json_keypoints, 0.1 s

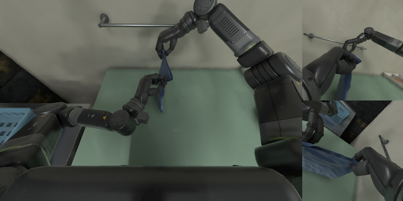R 540 -61 280, 1 11 -99, 7 99 11, 0, tips 15 46 121, 20 58 125, 4 55 125, -13 51 122, -28 53 109. L 370 -54 270, 48 -82 -31, -77 -22 -59, 0, tips 16 -47 122, 21 -59 126, 4 -53 124, -13 -51 121, -27 -53 110. Base. Head 0 54. Camera 84 0 574, 55 0 -83, 0 -100 0
{"right": {"points": [538.1, -74.3, 399.3, 539.2, -71.1, 278.9, 540.5, -51.3, 281.1], "thumb": [15.0, 46.3, 121.4], "index": [20.1, 57.5, 125.5], "middle": [3.7, 54.8, 124.7], "ring": [-12.8, 51.2, 122.0], "little": [-27.8, 52.7, 109.4]}, "left": {"points": [313.0, 44.1, 308.1, 362.4, -56.6, 264.5, 377.9, -52.2, 276.3], "thumb": [15.9, -47.0, 121.8], "index": [21.0, -58.9, 125.7], "middle": [3.6, -52.5, 124.2], "ring": [-12.6, -51.0, 121.4], "little": [-27.3, -53.1, 109.6]}, "base": [0.0, 0.0, 0.000], "head": [0.001, 0.948]}

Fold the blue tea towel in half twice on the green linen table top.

{"right": {"points": [536.5, -83.5, 410.2, 537.7, -80.3, 289.8, 540.4, -60.6, 292.0], "thumb": [18.8, 66.2, 111.2], "index": [19.6, 40.6, 118.5], "middle": [4.1, 48.5, 121.4], "ring": [-12.8, 51.6, 122.1], "little": [-27.7, 53.1, 109.4]}, "left": {"points": [315.0, 47.6, 320.3, 362.1, -53.7, 275.2, 377.6, -49.8, 287.3], "thumb": [18.5, -67.5, 110.8], "index": [20.2, -41.9, 118.9], "middle": [4.3, -46.6, 121.2], "ring": [-12.6, -51.6, 121.4], "little": [-27.4, -53.6, 109.6]}, "base": [0.0, 0.1, 0.000], "head": [-0.001, 0.948]}
